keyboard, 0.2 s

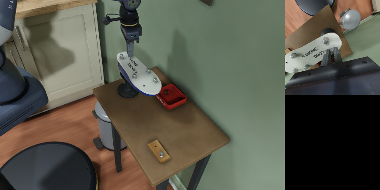R -35 560 809, 1 100 0, -28 1 96, 14. Camera 752, 2 71 71, 100 -3 0

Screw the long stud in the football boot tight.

> e22 x14
